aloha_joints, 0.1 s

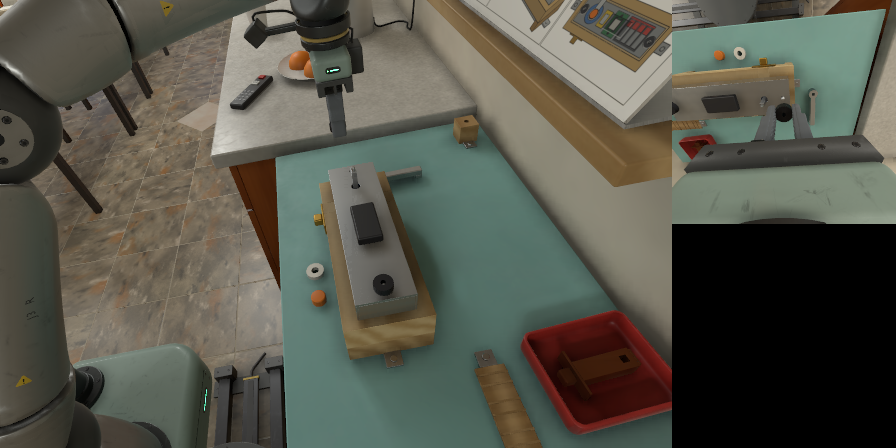R joints -41 22 -1 69 1 88 -140, 453 348 209, -1 0 -100, 0 100 0, 22. Torso joints 409. Camera 423 -174 524, 0 70 -71, 98 -13 -13
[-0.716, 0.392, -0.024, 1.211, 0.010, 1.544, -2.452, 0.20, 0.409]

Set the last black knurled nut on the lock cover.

[-0.699, 0.410, -0.024, 1.300, 0.008, 1.438, -2.809, 0.00, 0.410]
